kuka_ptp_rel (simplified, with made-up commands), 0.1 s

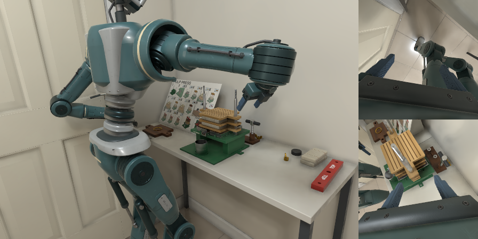R joints 40 81 -51 114 -69 57 -53, 404 -270 992, 18 61 -77, 96 -30 -1, 74. L joints -49 19 3 124 -159 76 -156, 119 270 716, -3 -11 -99, 29 -95 9, 110. Torso joints 452. Base. Camera -377 -803 1239, 59 75 -30, 77 -63 -7

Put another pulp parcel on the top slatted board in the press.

R: PTP_REL {A1 0.04, A2 0.17, A3 -0.64, A4 -0.24, A5 -4.79, A6 -0.44, A7 6.62}
